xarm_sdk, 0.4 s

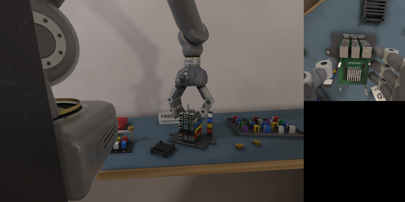R 428 -306 117, 1 3 -100, 51 86 3, 64, tips 0 -45 176, 30 43 178, 0 42 178, -30 43 178. Base. Camera -194 -197 310, 97 5 -23, 5 -100 -4
arm.set_servo_cartesian([427.7, -306.1, 117.0, 178.3, -0.3, 149.6])
arm.set_gripper_position(359)
arm.move_thumb(0.0, -45.3, 175.7)
arm.move_index(30.3, 42.9, 178.1)
arm.move_middle(0.0, 42.3, 177.9)
arm.move_ring(-30.3, 42.8, 178.1)
base.move(0.0, 0.0, 0.0)

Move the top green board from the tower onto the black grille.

arm.set_servo_cartesian([427.7, -306.2, 121.0, 178.3, -0.3, 149.6])
arm.set_gripper_position(257)
arm.move_thumb(0.0, -37.2, 174.9)
arm.move_index(30.3, 38.0, 177.9)
arm.move_middle(0.0, 38.4, 178.1)
arm.move_ring(-30.3, 38.8, 178.2)
base.move(-0.1, 0.0, 0.0)
